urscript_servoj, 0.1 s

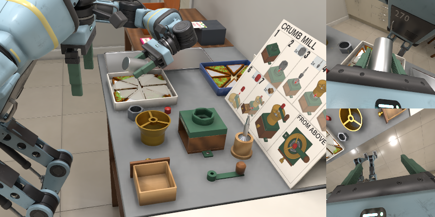R joints 155 67 -81 121 -57 115 -118, 354 -319 235, 0 0 -100, 0 -100 0, 110. L joints 113 21 -81 77 145 -96 -89, 431 17 86, -78 -45 -43, -50 87 0, 54. Torso joints 328. Base. Camera 517 -973 580, 1 84 -54, 100 1 4
servoj([2.7004, 1.1760, -1.4126, 2.1127, -0.9909, 2.0099, -2.0534]) # right
rq_move(0) # right
servoj([1.9658, 0.3711, -1.4059, 1.3516, 2.5249, -1.6773, -1.5506]) # left
rq_move(129) # left
set_torso([0.328])
set_base([0.000, 0.000, 0.0000])

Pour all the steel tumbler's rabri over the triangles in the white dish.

servoj([2.7025, 1.1747, -1.4117, 2.1120, -0.9890, 2.0115, -2.0518]) # right
servoj([1.9634, 0.3693, -1.4034, 1.3524, 2.5332, -1.6737, -1.5523]) # left
rq_move(151) # left
set_base([0.000, 0.000, 0.0001])
